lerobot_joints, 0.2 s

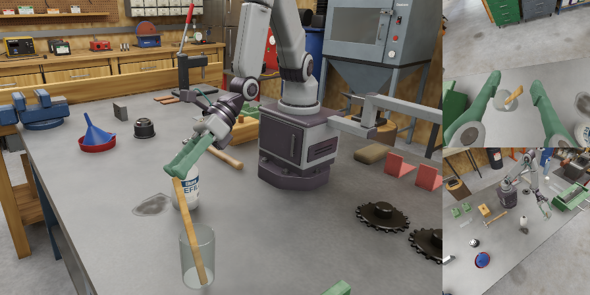R joints -21 36 129 -160 39 22, 489 134 223, 81 7 -59, -20 -90 -39, 57. Camera 754 644 519, -54 -74 -40, -81 59 0
{"j1.pos": -20.7, "j2.pos": 35.9, "j3.pos": 128.6, "j4.pos": -159.6, "j5.pos": 39.3, "j6.pos": 21.8, "grip.pos": 57}

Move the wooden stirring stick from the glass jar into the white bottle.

{"j1.pos": -22.3, "j2.pos": 41.0, "j3.pos": 127.5, "j4.pos": -160.2, "j5.pos": 43.5, "j6.pos": 24.2, "grip.pos": 57}
